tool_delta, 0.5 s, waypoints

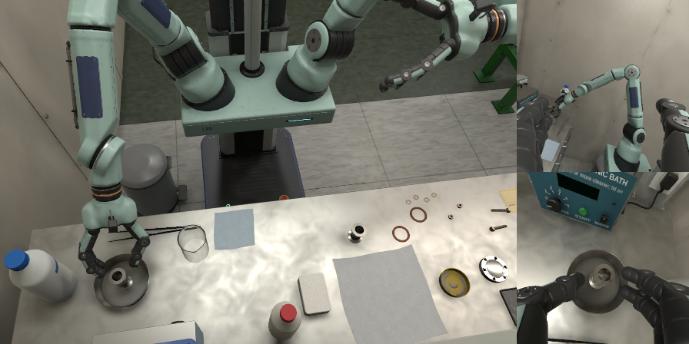R -314 878 271, -1 80 -59, -94 -22 -27, 52, tips 0 -38 177, 15 37 178, -15 37 178. L 249 463 576, -99 7 -9, -11 -42 90, 152, tips 0 92 177, 15 -91 178, -15 -91 178. Camera 1876, 2 86 51, 100 -2 0

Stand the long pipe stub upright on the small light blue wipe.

R499499541500501500501t500500500i500500500m500500500 L500500500500500500500
